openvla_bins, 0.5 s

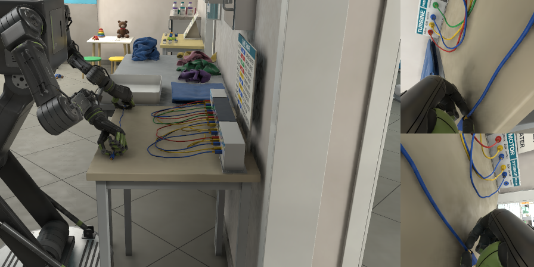R -294 79 1493, 2 97 -23, 100 0 7, 0, tips 17 36 106, 19 55 108, 7 43 74, -10 40 66, -21 39 59. L -343 -111 2010, -4 61 79, -100 -1 -5, 0, tips 17 -35 106, 19 -56 108, 6 -43 74, -10 -40 66, -22 -39 59. Base. Camera 597, 3 -94 -34

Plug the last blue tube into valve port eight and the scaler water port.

128 129 127 128 128 128 0 129 135 126 129 127 126 128 128 126 128 128 125 129 128 125 128 128 129 128 128 128 0 129 124 126 129 131 126 128 128 123 128 128 124 128 127 126 128 128 128
